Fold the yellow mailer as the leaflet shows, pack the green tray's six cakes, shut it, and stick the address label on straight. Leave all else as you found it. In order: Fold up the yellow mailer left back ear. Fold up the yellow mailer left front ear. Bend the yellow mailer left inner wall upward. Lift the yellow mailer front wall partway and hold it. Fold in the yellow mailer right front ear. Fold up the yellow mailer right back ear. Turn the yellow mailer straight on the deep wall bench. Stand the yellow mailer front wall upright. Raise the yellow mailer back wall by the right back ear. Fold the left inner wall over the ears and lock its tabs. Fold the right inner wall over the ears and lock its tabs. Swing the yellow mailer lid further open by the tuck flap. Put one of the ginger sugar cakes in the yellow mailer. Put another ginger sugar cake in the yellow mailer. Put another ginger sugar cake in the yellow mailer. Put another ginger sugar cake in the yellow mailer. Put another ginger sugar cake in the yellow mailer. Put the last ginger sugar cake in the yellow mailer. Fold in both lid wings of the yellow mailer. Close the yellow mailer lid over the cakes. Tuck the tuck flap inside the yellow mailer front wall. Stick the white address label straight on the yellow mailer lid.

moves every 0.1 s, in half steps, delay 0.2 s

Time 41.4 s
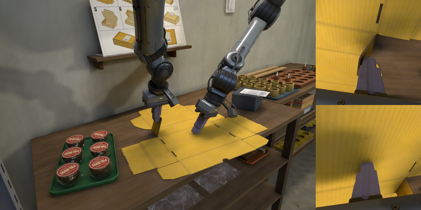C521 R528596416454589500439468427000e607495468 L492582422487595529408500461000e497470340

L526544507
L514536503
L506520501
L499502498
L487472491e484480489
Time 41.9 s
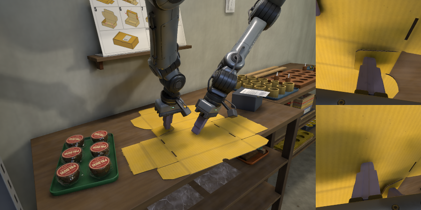C521 R528596416454589500439468427000e607495468 L502593426488595529408500461000e503478347

L479448478497498499500
L492456434492500498500
L515480392487502494500
L510496369484504493500
L491502369481506493500e491464437
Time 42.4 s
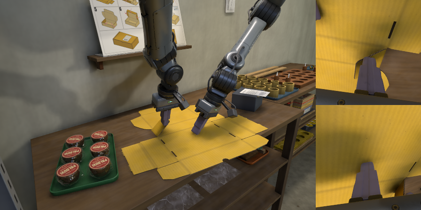C521 R528596416454589500439468427000e607495468 L500585417489596525408500461000e499473341

L476508371481510493500e491462449
L465510373481512493500
L461512373481512493500
L461514378481512493500
L466530389482510495500
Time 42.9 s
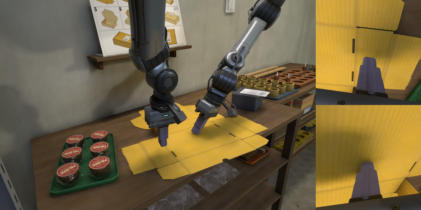C521 R528596416454589500439468427000e607495468 L496586382497600509405500468000e498463323

L470544408485508495500
L485532446491504496500
hold
L499502498
hold
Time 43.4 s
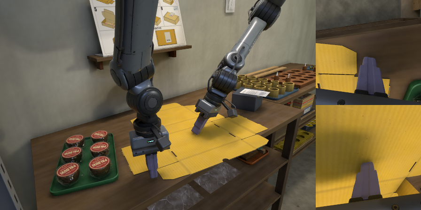C521 R528596416454589500439468427000e607495468 L489594359502600497403501475000e499462319

hold
hold
hold
L500500500
hold
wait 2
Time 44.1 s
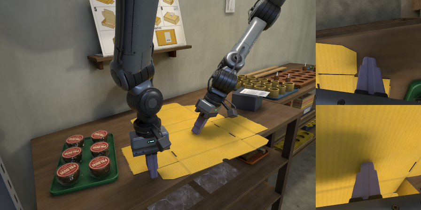C521 R528596416454589500439468427000e607495468 L489594359502600497403501475000e499463319

L506512501e499506513
L512524504500502500500
L516518507
L519506504
L515500505
L517500504503500501500
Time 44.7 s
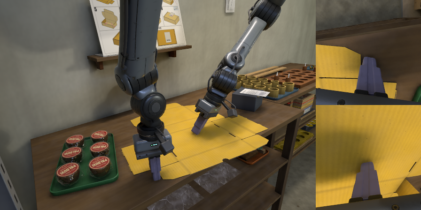C521 R528596416454589500439468427000e607495468 L491597361502600497403501476000e499465322

L515496505515500505500
L515492505529500508500
L517486504536496508500
L518480505536490508500
L521474508529482505500
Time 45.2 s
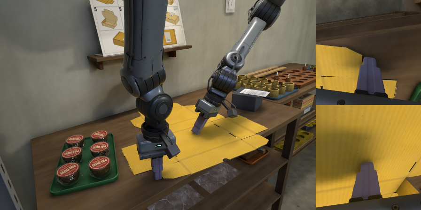C521 R528596416454589500439469427000e607495468 L492596361495600507403497474000e501463316

L524468508523480500500
L531464511515488498500
L538462516
L552462522
L564468526
